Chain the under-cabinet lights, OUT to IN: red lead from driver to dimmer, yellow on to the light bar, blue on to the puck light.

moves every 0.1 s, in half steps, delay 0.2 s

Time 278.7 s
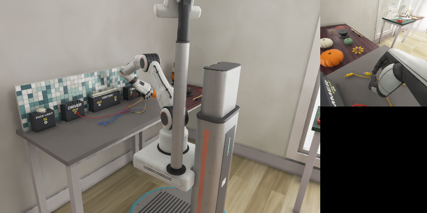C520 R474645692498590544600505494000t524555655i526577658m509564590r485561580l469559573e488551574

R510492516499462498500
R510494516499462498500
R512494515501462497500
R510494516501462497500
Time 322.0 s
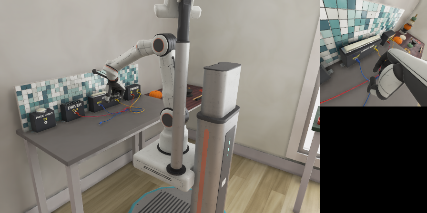C520 R417631616478597492515511598008t524545654i525588656m509562604r486557593l470556585e506524527

R506496481499464498500
R506496481501464497500
R504500482501464497500
R503500480501464497500
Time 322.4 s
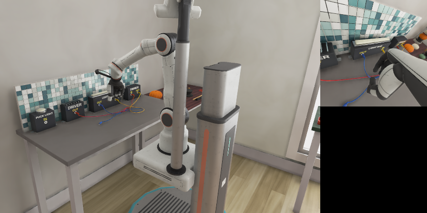C520 R419630612483597486488513599009t524545655i525588657m509562605r486557593l470556585e510524524

R503502478503464497500
R502502476502464495500
R500502477502466495500
R500506475500464494500
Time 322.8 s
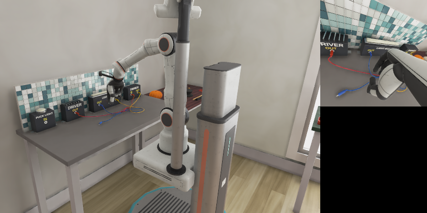C520 R420631607491598484462511592009t524545655i525588657m509562605r486557593l470556585e512523523

R498508475496464495500
R496512478490466497500
R495512480487466498500
R495512485484468503500
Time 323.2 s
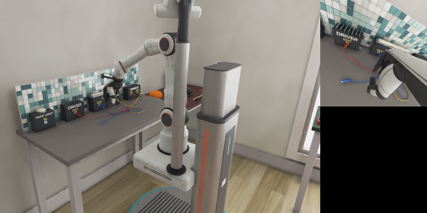C520 R420632602500598482439514578009t524545655i525588657m509562605r486557593l470556585e511523524

R495514487484468508500
R494516489484470514500
R493518492483474519500
R490522495485476522500
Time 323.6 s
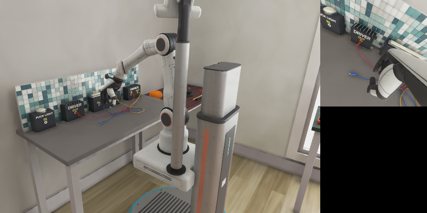C520 R418635598503596472422519559009t524545655i525588657m509562605r486557593l470556585e507525530

R489526500488478526500
R490526501490482527500
R491524503492488524500
R493516505494492519500
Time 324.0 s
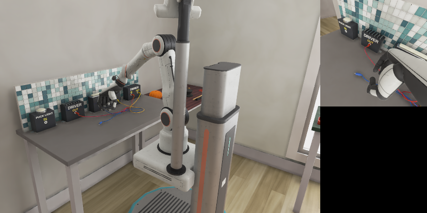C520 R415640597493593463410510542009t524545655i525588657m509562605r486557593l470556585e503527539

R496510501496496512500
R500504500498498505500
hold
hold
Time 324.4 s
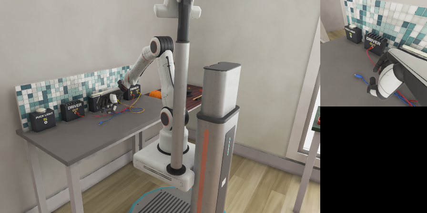C520 R413644597485590459407501536009t524545655i525588657m509562605r486557593l470556585e502529543

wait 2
R499502492
R496508482500498500500
R491516467500496500500
R485524458500496500500
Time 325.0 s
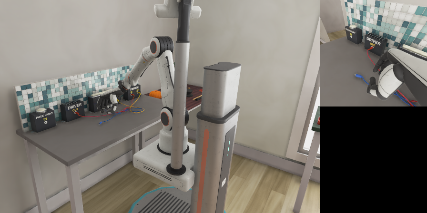C520 R413644596485590459407501536009t524545655i525588657m509562605r486557593l470556585e501529543

R485526458500496500500
R490524465
R495524479501498502500
R499524490
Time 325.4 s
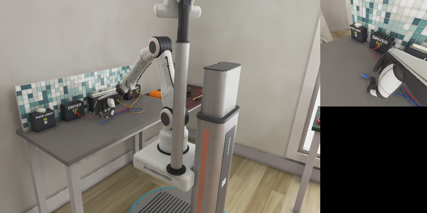C520 R410649588487590458406501533009t524545655i525588657m509562605r486557593l470556585e500529542

R501520497
R502514499
R502508499500500500500
hold
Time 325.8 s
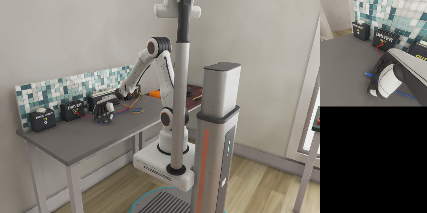C520 R410655586486590459405501532009t524545655i525588657m509562605r486557593l470556585e498530544

hold
Rt500503500i500497500
Rt500506500i501495500
hold
Ri500495500
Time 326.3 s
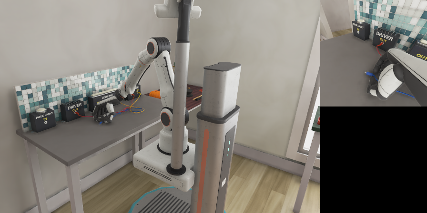C520 R410655586486590459405501532006t525547654i525587656m509562605r486557593l470556585e498530544

Rt499502500i500495500
Ri500495500
Rt499503500i500495500
Rt500503500i501495500
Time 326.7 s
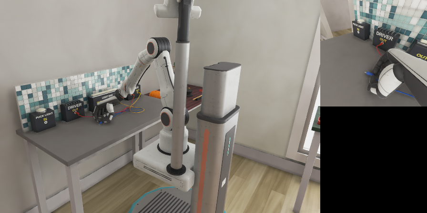C520 R410655586487590459405501532000t525551654i526580657m509562605r486557593l470556585e498530544

Rt500504500i501495500
Rt499500500i500499499
Rt500504499i500496498m499500499r500500499l501500498
Rt500506497i501494496m500499495r500500496l501500496
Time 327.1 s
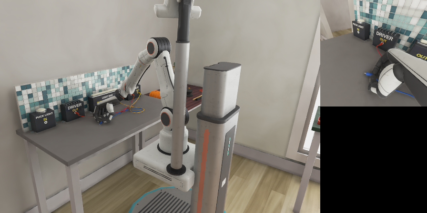C520 R410655586487590459405501532000t525553655i527577657m509562605r486557593l470556585e498530544

Rt501507497i502493496
Rm500500495r500500496l501501496
Rm500500495r500500496l501501496
Rr499500496
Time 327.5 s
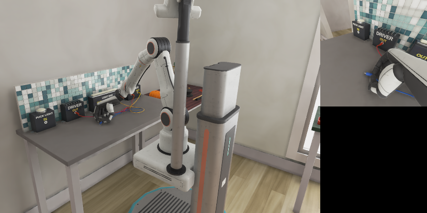C520 R410655586487590459405501532000t525553654i527577657m509561600r486557589l470556580e498530544

R499500498m500500496r499501496l500501497
R499498498m500500496r500501496l500501497
R501490497
R503478497i500494497m500501496r500501497l500501497
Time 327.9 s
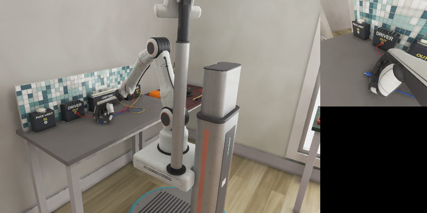C520 R410655586487590459405501532000t525553655i527577657m509561594r486557584l470558576e498530544

R502462493499504498500t500504498i500496498
R496456489500508494500t500503499m500502499r499502499l500501499
R485466482500514487500t500504498m500501502l500500501
R475480477500522481500m500501501
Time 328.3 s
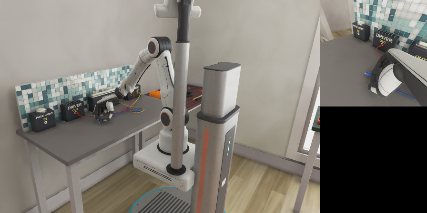C520 R410650585487590459406502534000t525553655i526577657m509562590r486558581l469559573e501528539

R470490475499528479500t501505498i501495498r500501500l501500500
R468494475502528480500t501506497i501494497m500500498r500501499l501500499
R469494477502526480500t501507497i501493496m500500498
R471494476500526481500r500501498
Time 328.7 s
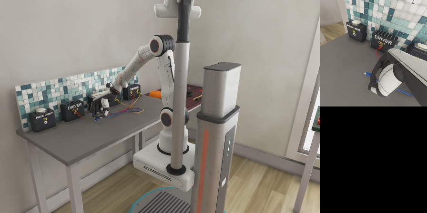C520 R404646580492591460415515550000t525553655i527576657m509564591r486560581l469559574e502526533

R471494476500528481500l500501499
R469494477502526480500
R468496475502528480500
R468496475501530478500
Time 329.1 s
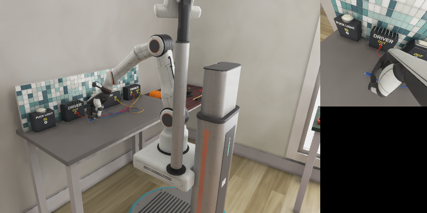C520 R398645575498592461429526565000t525553655i526576657m509563589r486561580l469559572e499526530

R468496475502530480500
R469494477502530482500
R470496475503530484500
R469496477504530488500
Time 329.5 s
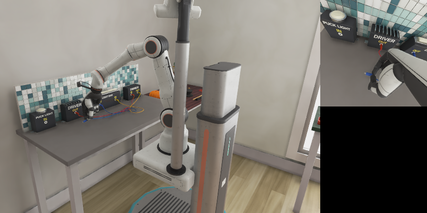C520 R391645570503592462449534579000t525553655i526576657m509563589r486561579l469560572e492528529

R471496476506530492500
R472496476506530494500
R472494474507532495500
R474496475508532499500
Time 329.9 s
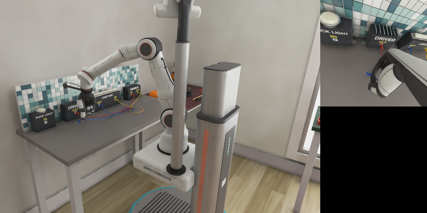C520 R384644565502593464472535589000t525553655i526576657m509563589r486561579l469560572e485530528

R476496474509530501500
R476496474510530503500
R476496474512530504500
R476496474513530508500
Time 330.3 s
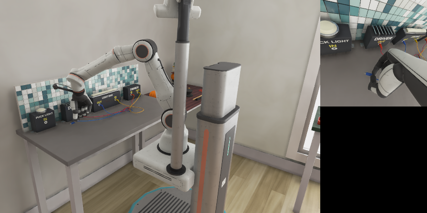C520 R377643560495596471495529596000t525553655i526576657m509563589r486561579l469560572e480532525

R476498474516532509500
R476496474516530509500
R476496473516530509500
R476498474516532509500
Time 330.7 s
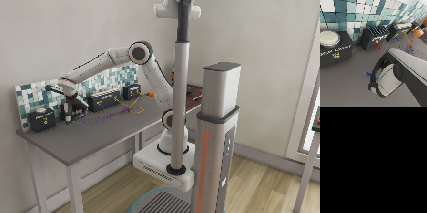C520 R371643555484597484516518597000t525553655i526576657m509563589r486561579l469560572e475534520

R478498474514532510500
R476498473515530512500
R476498473516530509500
R474498473516532509500
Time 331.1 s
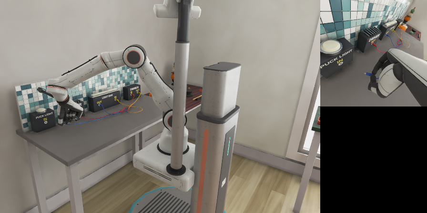C520 R365643550475597501538509592000t524553655i526576657m509563589r486561579l469560572e468539516

R471500476516530509500
R468502486513526508500
R461504499511520507500
R457506515506512504500
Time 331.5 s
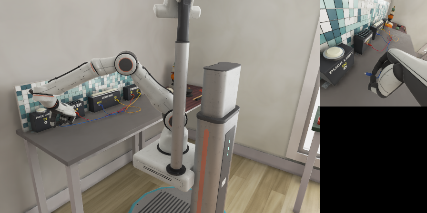C520 R357643546470593521560501580000t524553655i526576657m509563589r486561579l469560572e457548511

R459508523503506503500
R472506523
R484502514
R494498506i501494497
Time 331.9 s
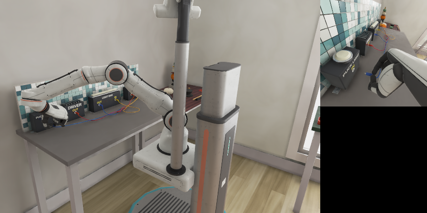C520 R349644549471592526565499576000t524553655i526576657m509563589r486561579l469560572e449558511

Rt500504498i501496498
Rm500500501r499500501l501499501
Rm500500503r499499502l501499502
Rr500499503l501499503
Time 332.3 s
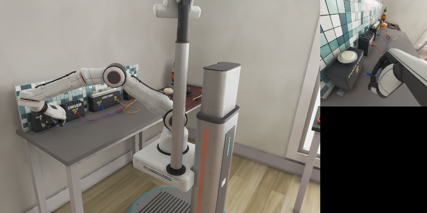C520 R347645550470592526565499576000t524553655i526577657m509563589r486561579l469560572e448558511

R499498503500502500500m500499503l501499502
R494496506500504500500
R487498511500506500500
R482498515500508500500
